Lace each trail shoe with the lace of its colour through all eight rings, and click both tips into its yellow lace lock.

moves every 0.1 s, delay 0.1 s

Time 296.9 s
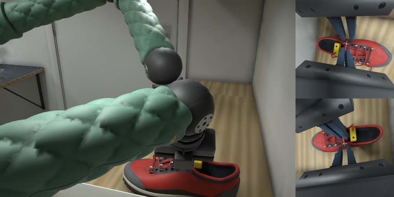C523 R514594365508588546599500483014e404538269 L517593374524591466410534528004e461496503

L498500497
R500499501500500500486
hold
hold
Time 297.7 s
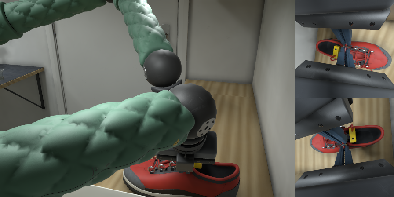C523 R515596366507588546599500483004e405539270 L516594372524591466410534528008e461496502

hold
hold
R499499500498500500500 L498496502
R498499498497501500500 L497492504
R497498495494503501500e507493506 L499488505499500503500
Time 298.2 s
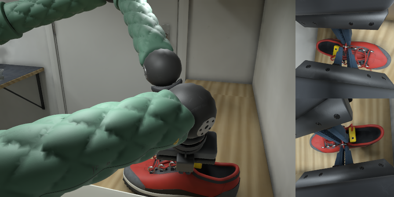C523 R515596365508589545599500483004e405538270 L516593372524591466410534528014e461496502

R497497493490504502500e509487509 L501486504500500507500e503511500
R497497494489504502500 L507488501500500513500e508525493
R497498495490504502500 L512492497500499518516
R499498497493502501500 L514499496500499518500
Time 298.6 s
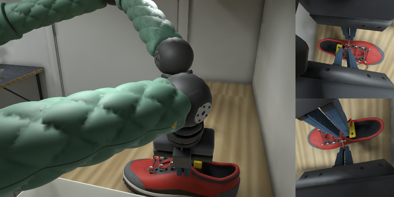C523 R513595362507594532597500477004e406532271 L518588373511594466406520527014e462498503

R499498500496501501500 L512503496500500516500
L508506498500500510500
R498497501500500500500 L502507500500500504500
L499507501500500501500
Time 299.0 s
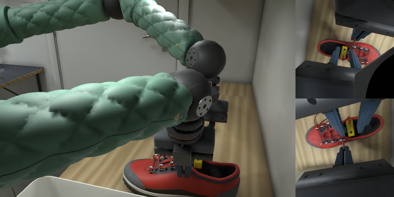C523 R514595362507596527597500476004e407530272 L523591371492594467404501527030e465510498

L499507501
L500504501
L500501501500500500470
hold
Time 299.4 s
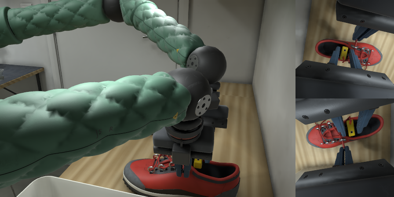C523 R513595362507596528597500476004e407530272 L523594371491594467404500527030e466512497

hold
hold
hold
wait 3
R499497499497501500500
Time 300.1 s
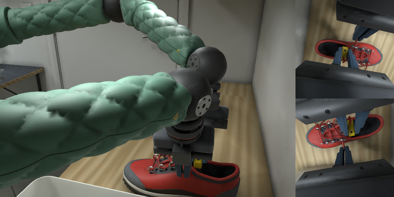C523 R513595362507596528597500476004e407530272 L523594371491594467404500527018e466513497

R499496496494502501500
R500494494492503502500
R501493491490504503500
R500493490489504503500
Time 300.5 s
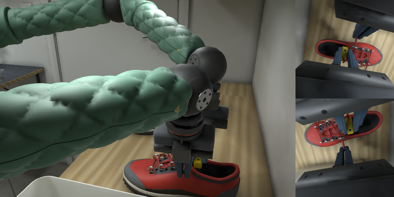C523 R513594360506598521596500473004e408527274 L523594371491594467404500527018e466513497

R500492491490503502500
R498490491489501501500
R494488489487498499500e508486511
R491483486483496497500e504478509
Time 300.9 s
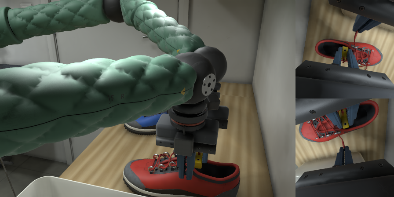C523 R514592355503600505595499469004e411521277 L523594371491594467404500527018e466513497

R490479483481494496500
R490475481481494496500
R491472479484496497500
R492471478486497498500
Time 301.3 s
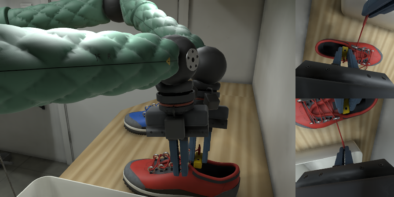C523 R510583348509597479597487479004e409510278 L523594371491594467404500527018e466513497

R493469478487497498500e496482502
R494470481490497496500e495485500
R496473489495497494500e494489498
R500477503504497490500e492498493
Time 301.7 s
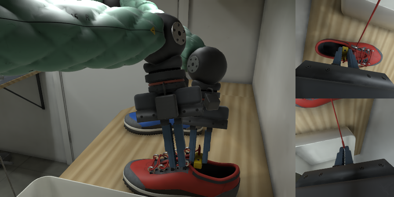C523 R507571338514592463597480486004e405501276 L523594371491594467404500527018e466513497

R504481518512496486500 L499498501500500500512
R506484527518495483500
R507486532521495482500
R508490534524496484500 L499495501
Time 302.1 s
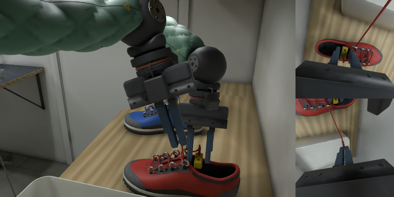C523 R509563344533591476592463488004e398502270 L523594371491594467404500527030e466513497

R508495533526497487500e494528487 L499490502
R508500533528499491500e497530490 L500483506498501500500
R507504533528499494500e500535492 L501477510496501499500
R507508532528499497500e502538494 L503474520492502499500
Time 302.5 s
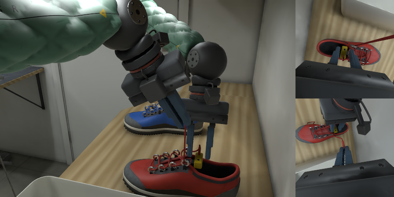C523 R512561357552585511584452474004e393511263 L523590372491594466404500527030e466511499

R507510527527498499500e503535497 L504474528489504499484
R508516522523496503500 L502473532486505499500e496516541
R507520517519494507500 L499470530485505499500
R507522514517493509500 L497468526486505499500
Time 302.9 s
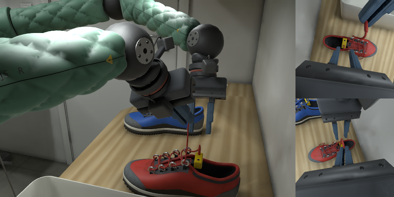C523 R516566368552574543585464461004e393524261 L525579382490588453405507531029e463512516

R506522510515493509500 L495472519487505499500
R504515507511495507500 L494480504491503500500
R502509505507497504500 L492489490495502500500
R500503503503499502500 L492496481497501500500
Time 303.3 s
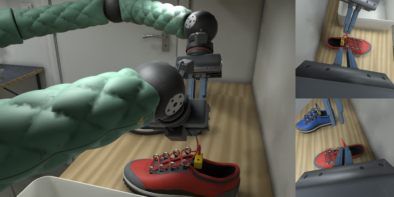C523 R519576372538568563591483463004e396537262 L524568389488578438408514535014e461517530

L493502481
L495503486
L497502492
L498501497
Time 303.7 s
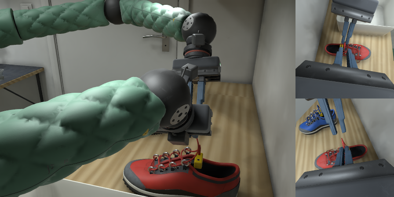C523 R519577373536567565592486464004e397539263 L521568382487576436408515536014e462518526

hold
L499498501
hold
hold
L499500499
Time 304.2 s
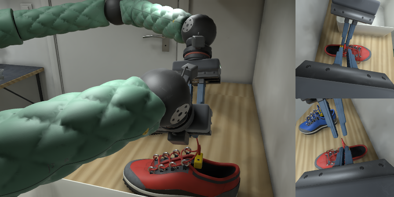C523 R519577373536567565592486464004e397539263 L521569380487576436408515536014e462518525

L499502497e504505488
L498506494
L497508492
L497508493
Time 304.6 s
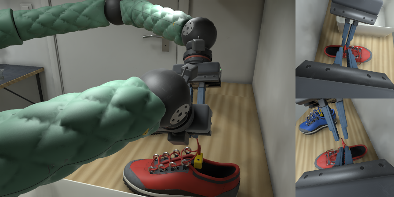C523 R519577373536567565592486464004e397539263 L520571378487576436408514536014e463518523

L498505495
L498501497
L498499499500500499486
hold
